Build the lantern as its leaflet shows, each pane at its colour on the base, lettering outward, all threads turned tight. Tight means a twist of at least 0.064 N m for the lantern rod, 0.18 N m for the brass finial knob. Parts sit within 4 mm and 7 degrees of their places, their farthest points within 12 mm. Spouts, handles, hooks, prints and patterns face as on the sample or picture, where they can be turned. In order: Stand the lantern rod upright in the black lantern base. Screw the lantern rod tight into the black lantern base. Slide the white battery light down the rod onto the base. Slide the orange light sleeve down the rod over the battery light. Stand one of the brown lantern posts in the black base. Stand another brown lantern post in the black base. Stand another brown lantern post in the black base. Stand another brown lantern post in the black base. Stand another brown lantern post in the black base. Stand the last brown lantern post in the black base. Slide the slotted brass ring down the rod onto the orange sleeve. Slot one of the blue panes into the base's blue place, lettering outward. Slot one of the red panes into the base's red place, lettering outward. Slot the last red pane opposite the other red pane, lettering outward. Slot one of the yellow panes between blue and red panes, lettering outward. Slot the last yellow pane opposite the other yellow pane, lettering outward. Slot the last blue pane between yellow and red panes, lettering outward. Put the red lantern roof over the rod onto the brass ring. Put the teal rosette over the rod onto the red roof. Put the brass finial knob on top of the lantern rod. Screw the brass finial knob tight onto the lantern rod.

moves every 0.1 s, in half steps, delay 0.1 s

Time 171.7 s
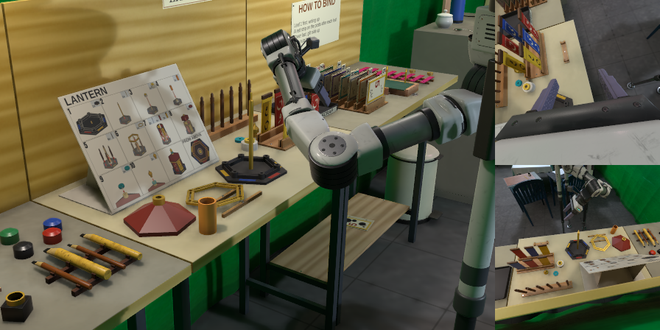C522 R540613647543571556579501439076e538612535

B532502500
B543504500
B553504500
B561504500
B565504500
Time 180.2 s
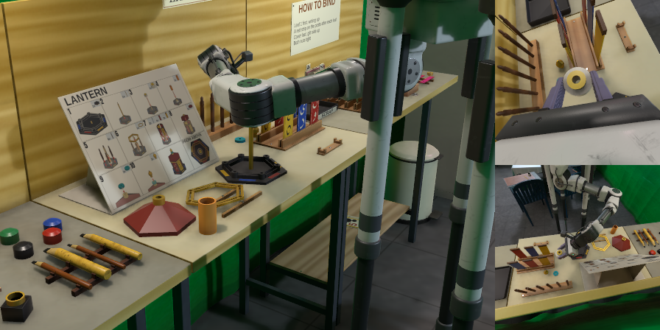C522 R500629694544571556578501437047e499593575

R509414428500510500500
R509422421500512500500
R509438418499512498500e529478451
R508456424500512497500e528484457
R507474440502510499500e521494464
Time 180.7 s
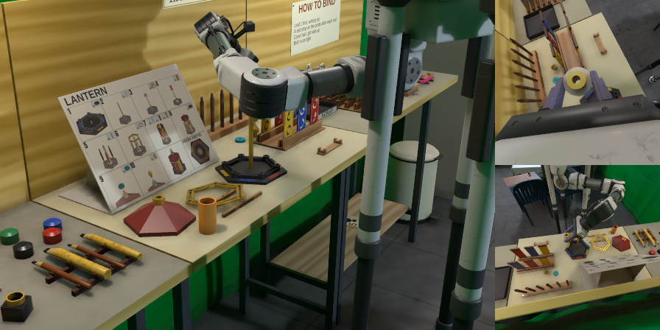C522 R503608676548571551572501431047e505585562

R505488456500506500500
R503502470500504500500
R502508479499504498500
R502506489
hold
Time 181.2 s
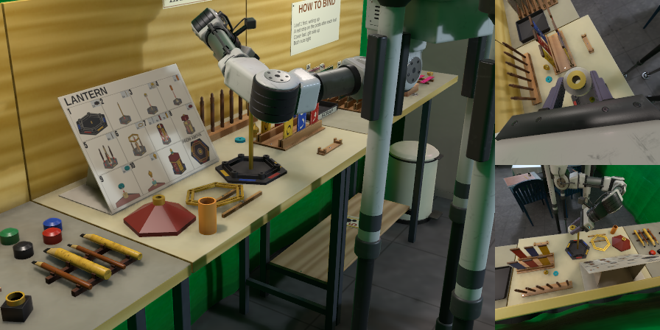C522 R504605665552571548568501426047e510586556

R500500500
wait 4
R496500491
R492500479
R489500468
R489500466
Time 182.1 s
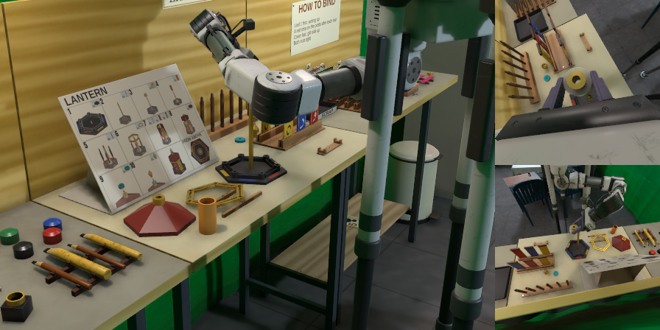C522 R503605662552571548568501426047e511586555

R488500471
R492502479
R496508491
R499516496
R500520500
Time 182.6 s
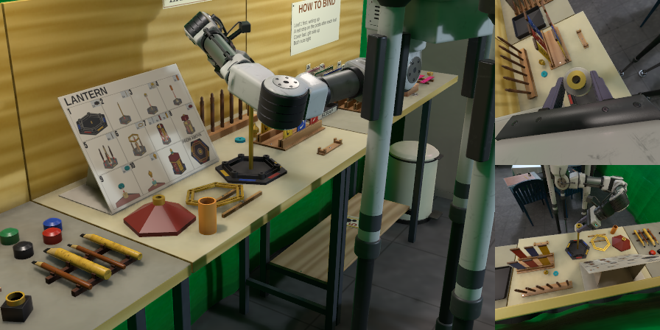C522 R501606656552571548568500426047e514588551

R500522500
R500522500
R500520500
R500516500
R500512500
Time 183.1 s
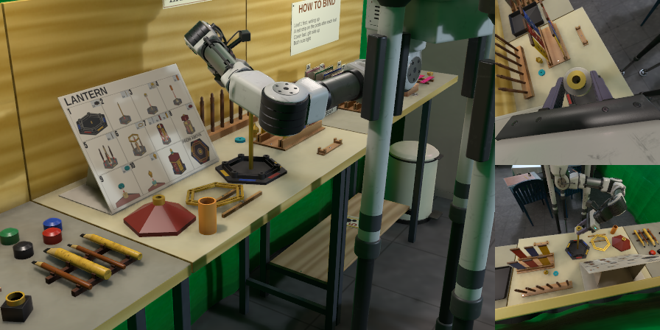C522 R501612656552571548568500426047e515591551

R500506500
hold
R500500500
hold
R500502500
R500512500e504500495
R500528500
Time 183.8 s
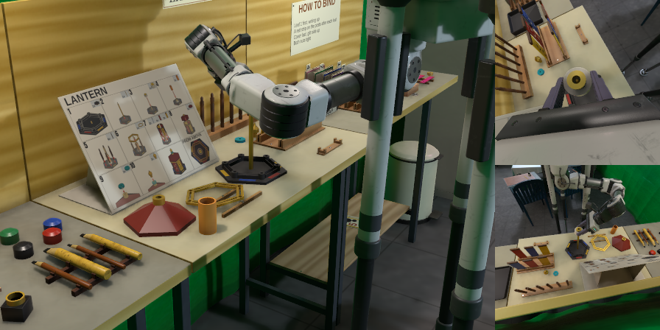C522 R501613656552571548568500426047e515592551

R500550500
R500568500
R500578500
R500578500e510534497
R500578500e510532497
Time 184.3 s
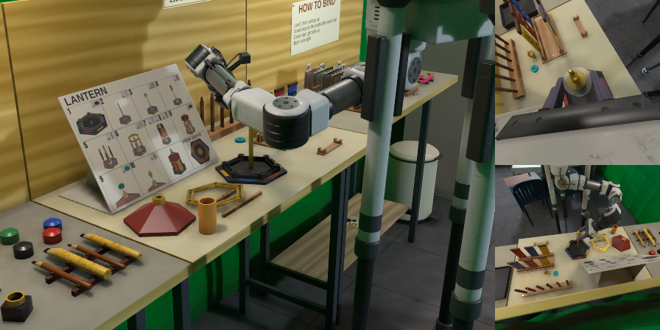C522 R501627656552571548568500426047e516599550

R500578500e510534500
R500578500e508536504
R500574500e510534503
R500562500e508528501
R500546500
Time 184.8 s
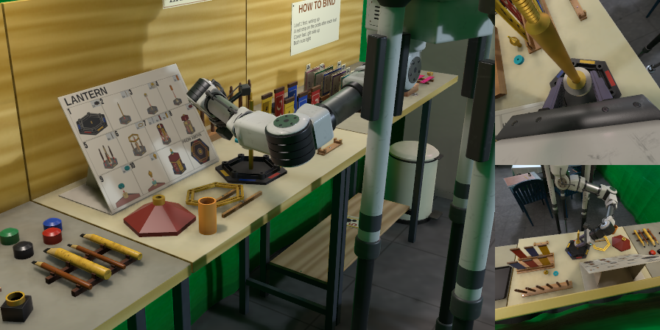C522 R501647656552571548568500426047e519608551

R500532500
R500522500
R500510500
hold
hold
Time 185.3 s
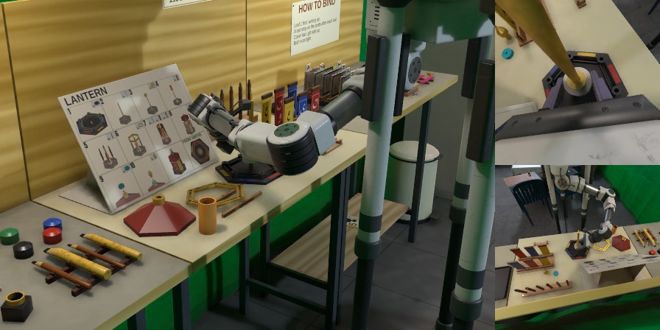C522 R501655656552571548568500426047e520612552

R500500500
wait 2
R499504498
R499506498
R499510498
R500512500
R500512500
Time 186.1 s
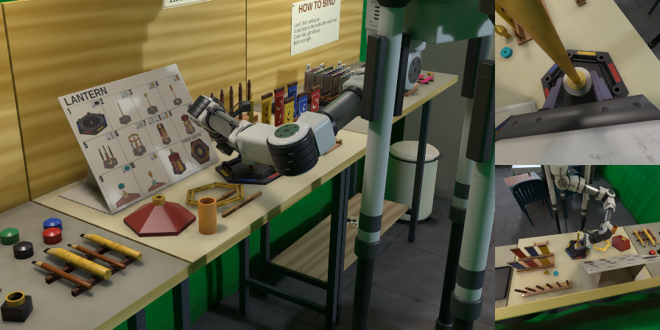C522 R500657655552571548568500426047e520612552

R500508500
R500504500
hold
hold
R500508500
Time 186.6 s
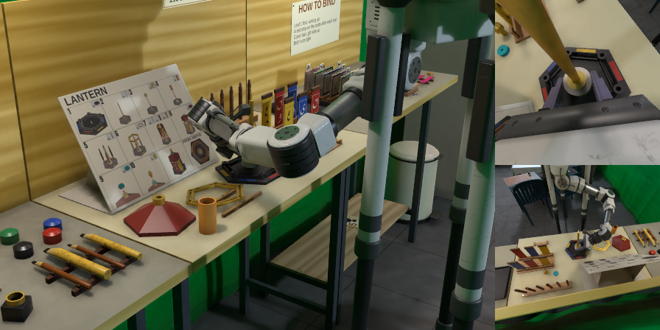C522 R500659655552571548568500426047e520613552

R500514500
R500518500
R500516500498500501517
R500510500
hold
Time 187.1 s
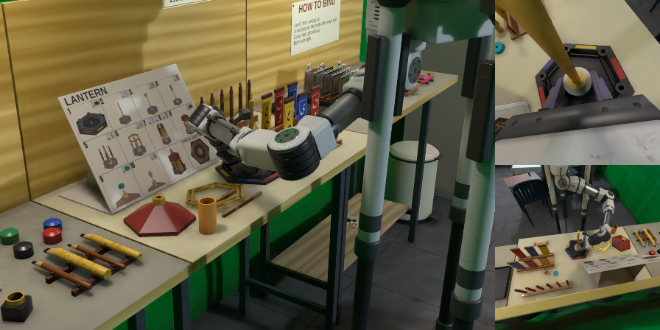C522 R500662656551571548568500426047e520615552

R500502500500500500500
hold
hold
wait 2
R494490495
R486476488
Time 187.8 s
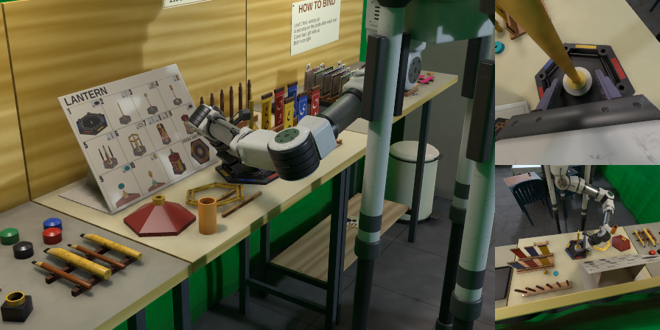C522 R500662656551571548568500426064e520614552

R481460482
R480448480e496470491
R480430477e496458485
R482420479e495452486
R489444486e491450492
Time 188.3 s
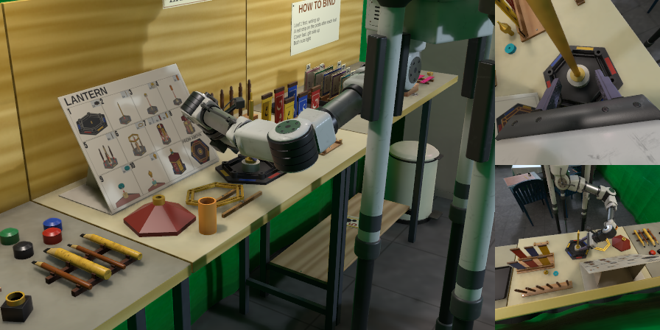C522 R496651651551571548568501426064e520608550

R496478495e491442492
Re489440496
Re490438497
R500500497500500500496e493438498
R492492466500502500500e509452486
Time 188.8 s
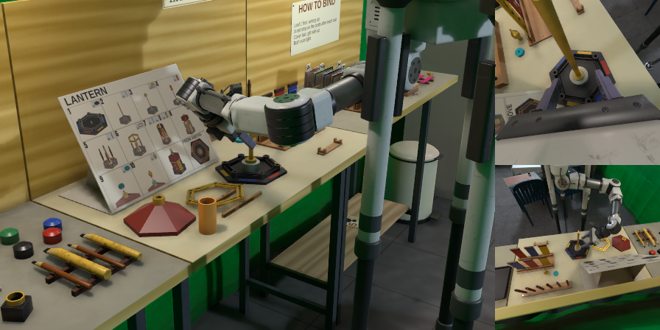C522 R495644649551571548568500426064e517594548

R483482428500506500500e525474474
R476480401500506500500e538488464
R475482396500506500500e536490468
R475486396500508500500e533486470
R475488396500508500500
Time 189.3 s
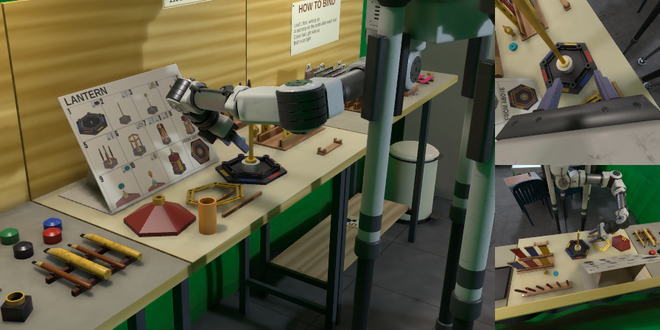C522 R490639629553571545564501423060e525585541

R475490396500508500500
R474490395500506500500e519464486
R476494394500506500500e509434496
R475494394500508500500e505420504
R475498396498508501500e502448506
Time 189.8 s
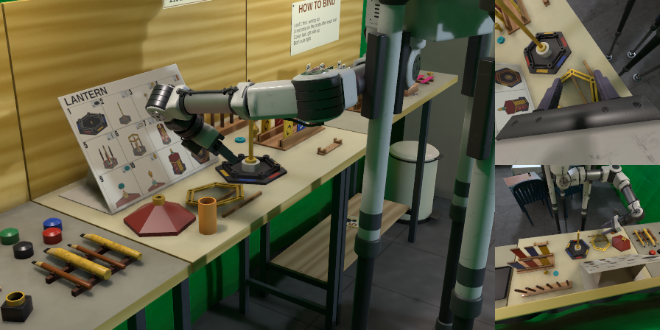C522 R484637604556571543560501420060e530578537

R473494398498506501500e499468506
R478498404499506498500e496488505
R481500414499506498500e494502505
R484504435500506500500e491510504
R488506454
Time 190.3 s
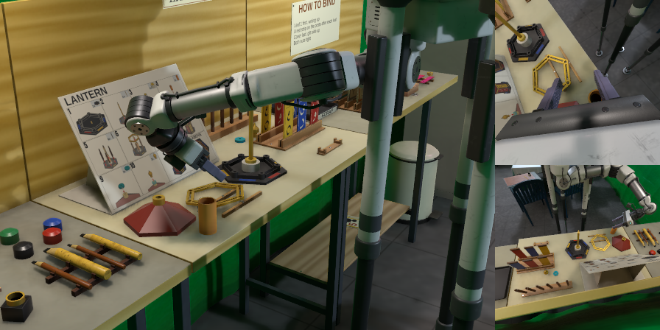C522 R478636579558571540555501417060e529571539

R492508469498502501500
R496510478
R498508487
hold
hold
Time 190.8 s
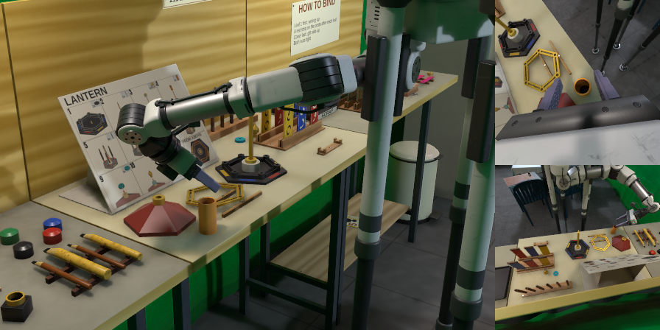C522 R475638570558572538554501416060e528573539

hold
hold
R500514500500502500500
R499528498
R500542497500502497500
R500546497
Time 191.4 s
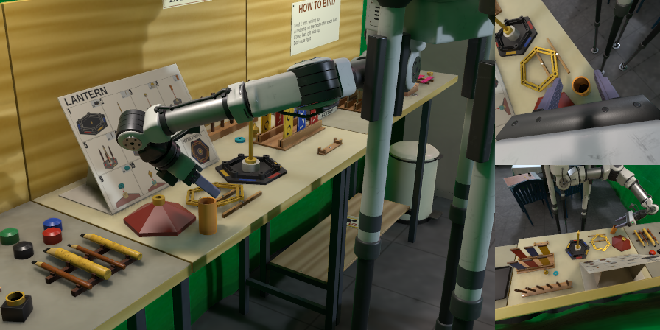C522 R475642570559572538553501415060e528575539

R500544500
R499536498e495516504
R500526500e495508504
R500518500
hold
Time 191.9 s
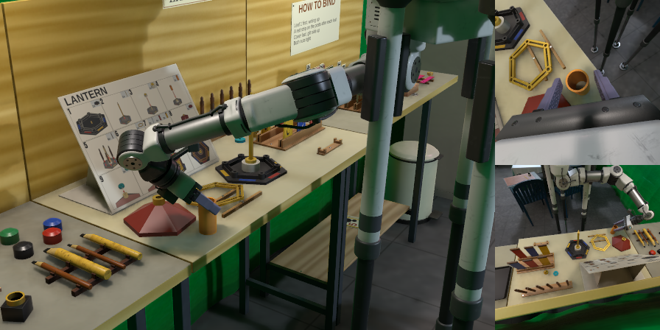C522 R475652570560571538553501415060e526581540

hold
R500500500
hold
R500500500500500500496
hold
R500500500
R500500500500500500496
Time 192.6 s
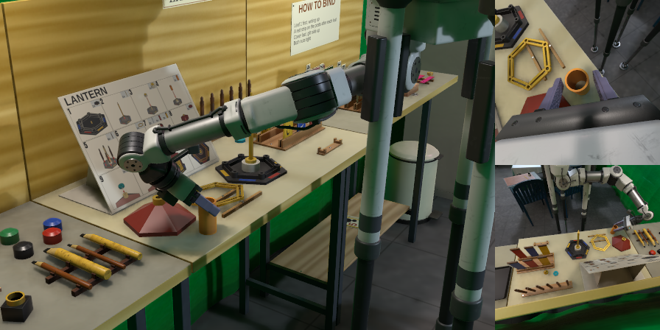C522 R475652570559571538553501415056e526581540

hold
R500500500500500500496
hold
R500500500500500500496
hold
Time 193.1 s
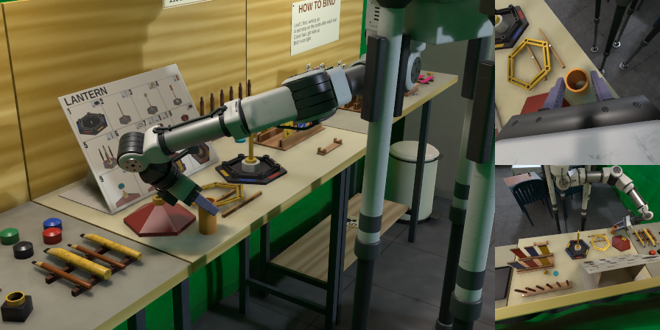C522 R475652570559571538553501415044e526581540

R500500500500500500496
hold
R500500500500500500496
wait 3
R500500500500500500496
hold
hold
R500484500
R500468500
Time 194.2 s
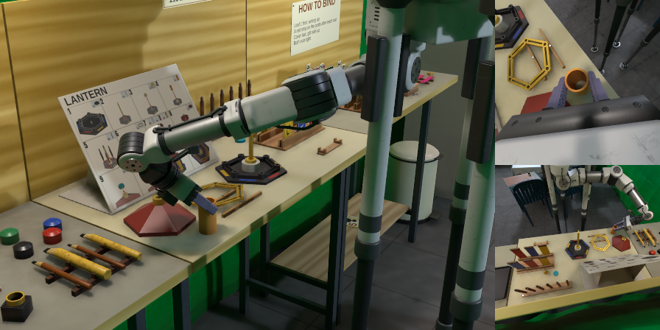C522 R475652570559571538553501415039e526581540

R500452500
R502444506
R509436528e512456496
R517432557e513448498
R522432576e514448499
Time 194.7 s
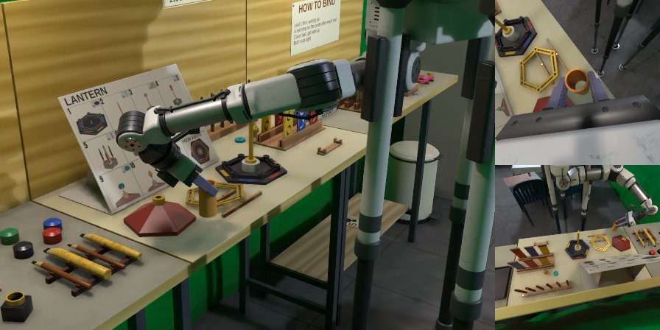C522 R476640572559571538553501415039e528574539

R525434584
R526434588
R527436590
R525438591
R525440591e498484507
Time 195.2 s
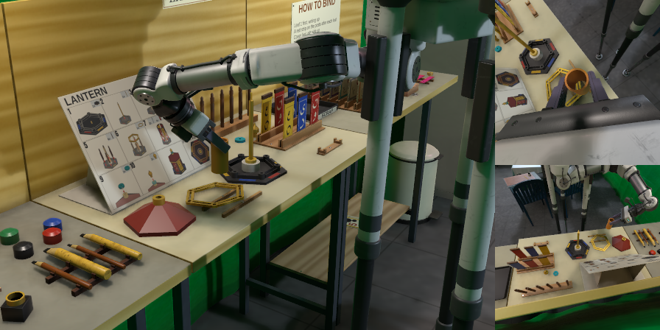C522 R483623593560571537553500415039e530562540

R527440592e493492508
R527440592e488506507
R527442592e482500513
R527444592e478504517
R528446594e473506520
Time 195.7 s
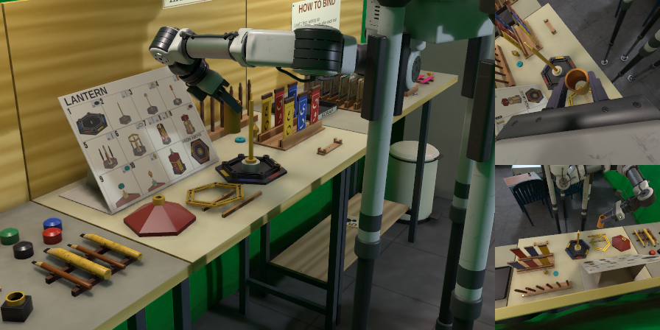C522 R491606620560571537553500415039e527559544

R528448594e465512526
R526450595e461510531
R526456595e457512537
R525466584e457520537
R521476569
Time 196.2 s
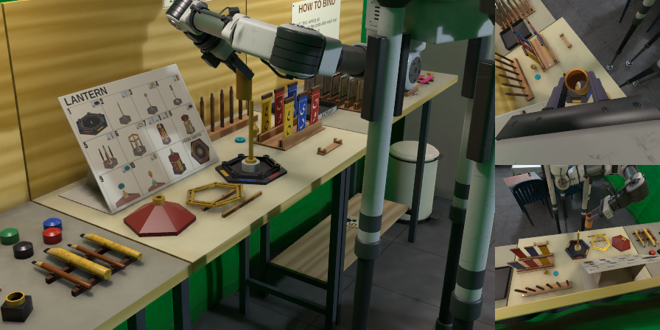C522 R497594642560571537553500415039e519561550

R514488552
R510500537
R507516522
R504532512
R502554506
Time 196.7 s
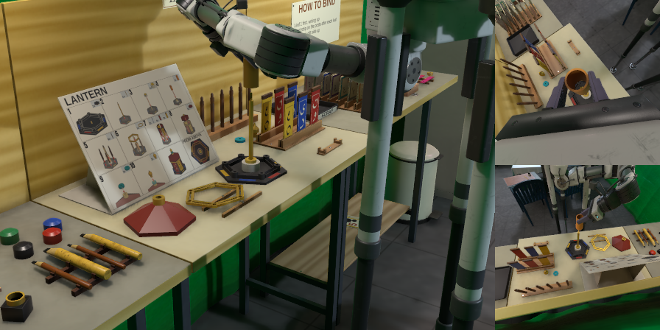C522 R501593655560571538553500415039e513564556

R500574503e495532496
R498586501e495536496
R500588500e496538495
R500588500e496544495
R499588498e496544498
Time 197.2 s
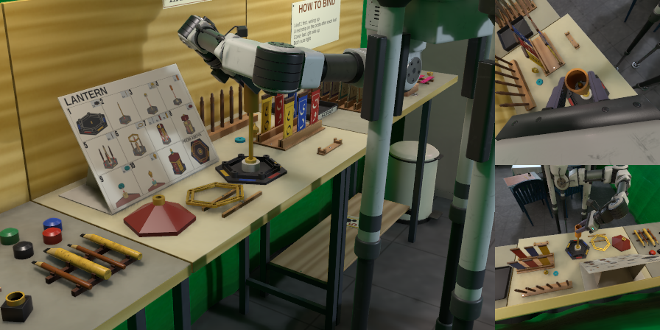C522 R501611656560571538553501415039e512572555

R499590498e496542501
R500588500e497542500
R500574500e497536502
R500560500e498526501
R502544499
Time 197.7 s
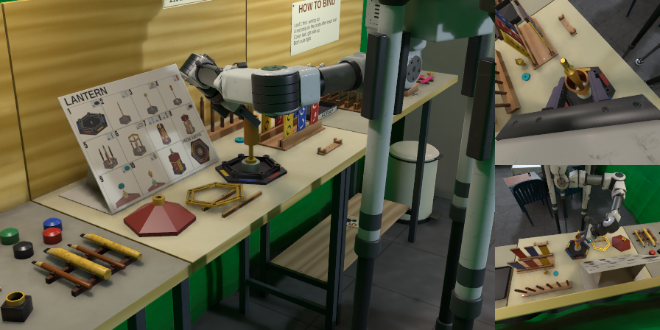C522 R501633656560571538553501415039e511583555

R500526500
R500512500
hold
hold
R500500500
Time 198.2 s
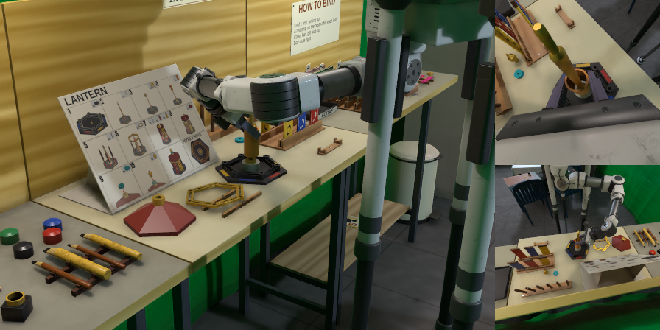C522 R501640656560571538553501415039e510586555

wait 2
R499506498
R498512497
R496514498
R497512500
R500512500
R502510499
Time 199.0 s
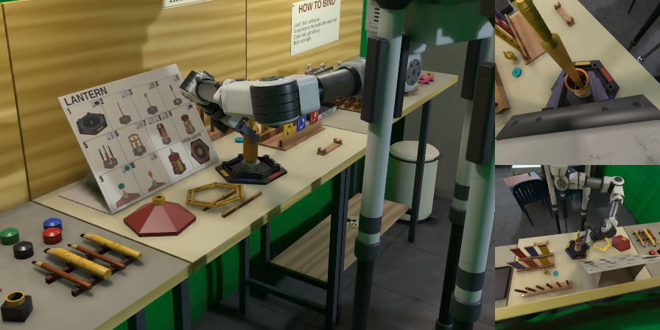C522 R500642655560571538553501415039e510588556

R500506500
hold
hold
hold
R500504500
R500508500500500500515
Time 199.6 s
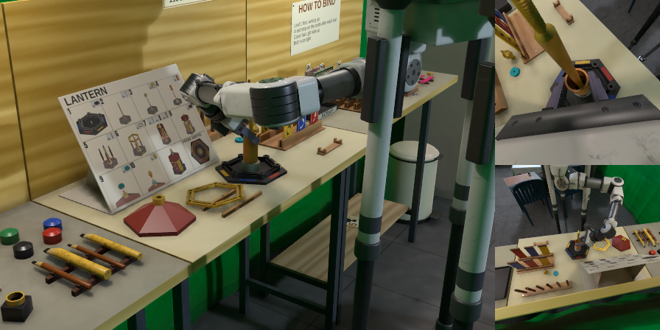C522 R501644655560571538553501415039e510588556

hold
hold
hold
hold
hold
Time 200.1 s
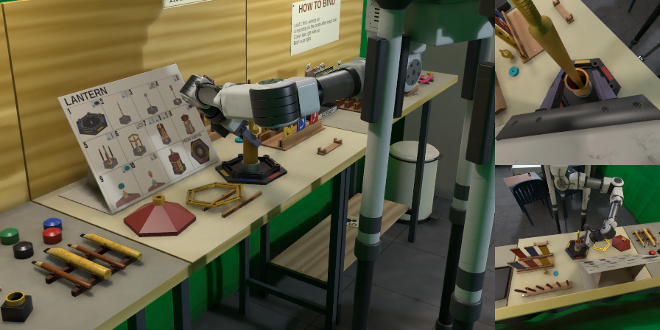C522 R500645655560571538553501415054e510589556

R494486495
R486470491
R479454486e502470496
R476440485
R476416488
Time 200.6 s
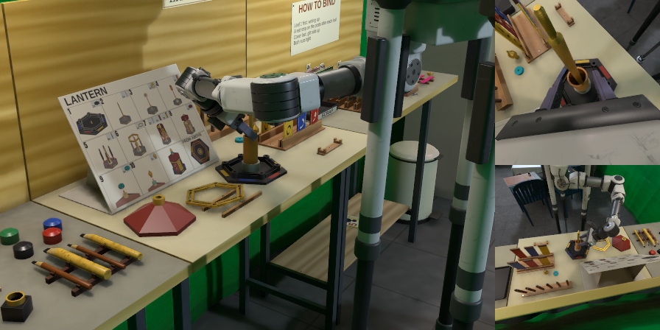C522 R497636653559571538553501415054e511584555

R480400493500502500496
R487390502497504502500e494438515
R491390514496508505500e488432527
R487396530494516509500e476432548
R478406541494522515496e469436566
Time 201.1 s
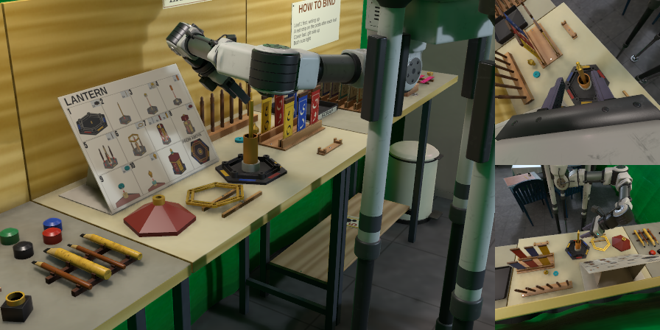C522 R493611654559573534549500413050e510572558

R470424560491530522500e457438597
R463444575490538527496e454446619
R456472588491544532500e456458632
R451496594494548535496e464470636
R449520595495548536500e472486630
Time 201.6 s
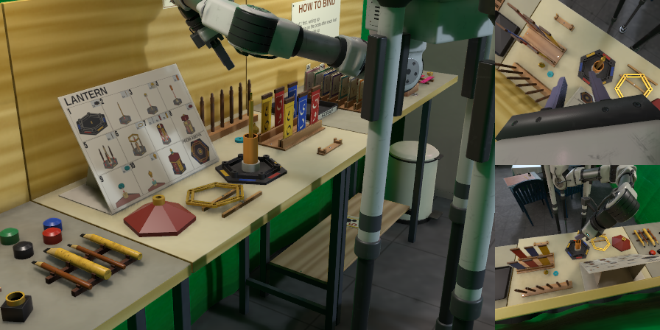C522 R484596672548587510519501402038e500557583

R449534595497546537496e481498622
R449548593502544536500e488508604
R450558590504544535500e494514592
R452568586507542532500e494522579
R455572583508540531500e496528568
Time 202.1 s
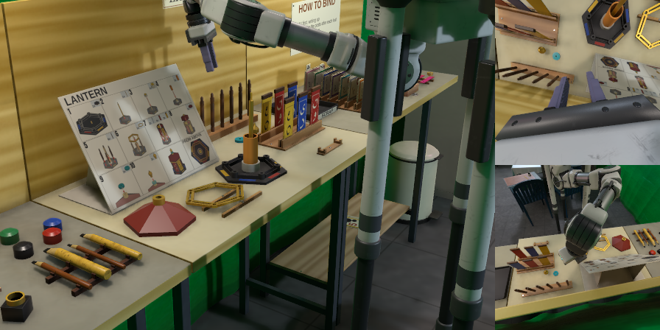C522 R472606696520598496478501403034e495557613

R461572571509532526500e497530552
R470570557507526520500e499530536
R479558538506518515500
R487544522504512509500
R491532512504506505500
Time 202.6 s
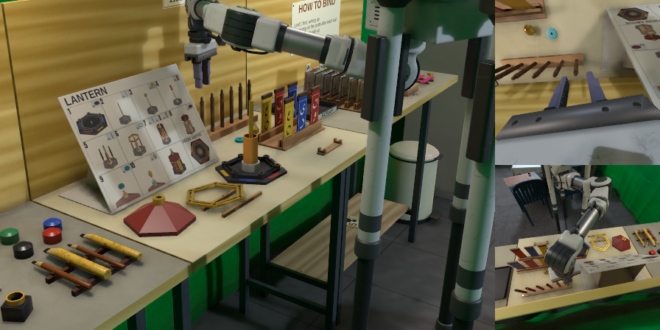C522 R464622712501600500455500411034e494564627

R495526506
R497516502
hold
hold
R502500499
hold
